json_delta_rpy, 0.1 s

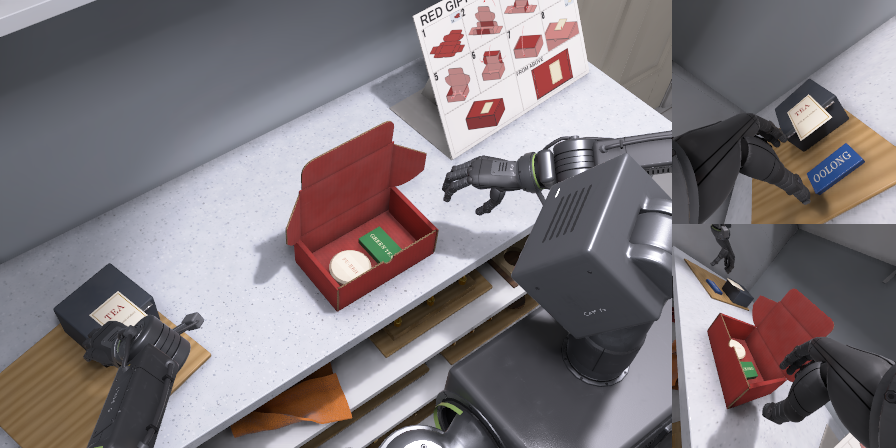R 452 -228 992, 29 24 -93, 71 59 37, 48, tips 12 9 105, 17 70 106, 4 70 105, -11 71 102, -23 72 92. L 536 369 958, 9 3 -100, -94 -32 -9, 63, tips 13 -1 106, 18 -76 106, 4 -77 105, -11 -78 102, -23 -79 90. Base. Camera -105 446 2021, 50 -36 -79, -58 -81 1

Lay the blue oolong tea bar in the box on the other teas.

{"left": {"position": {"x": -1.4, "y": -0.9, "z": -0.7}, "grip": 0.68, "thumb": {"thumb_x": 0.0, "thumb_y": -1.8, "thumb_z": 0.0}, "index": {"index_x": 0.0, "index_y": -1.8, "index_z": 0.6}, "middle": {"middle_x": 0.0, "middle_y": -2.9, "middle_z": 0.0}, "ring": {"ring_x": 0.0, "ring_y": -3.5, "ring_z": 0.0}, "little": {"little_x": 0.0, "little_y": 1.8, "little_z": -0.8}}}
